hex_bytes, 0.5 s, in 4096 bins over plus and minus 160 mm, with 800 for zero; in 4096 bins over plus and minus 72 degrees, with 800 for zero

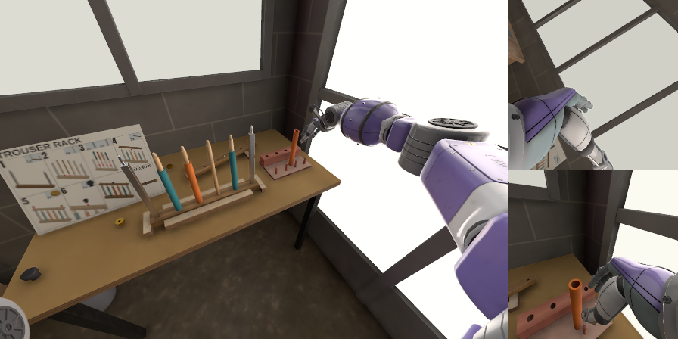R 221 383 674, -43 88 19, 39 0 92, 40, tips 15 20 124, 24 74 126, 6 74 126, -10 41 66. L -406 -32 242, 24 -9 97, 97 0 -24, 96, tips 15 12 123, 21 -106 124, 4 -106 125, -13 -107 122. Base. Head -27 40. Camera 558, 0 65 76, 100 0 0

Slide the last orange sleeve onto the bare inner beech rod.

8647F1969800800800AB07FF84A7FA7FA7C07F48007DF7FA8008007F3800800800800800800000800800800800800800800800800800800800800800800800800
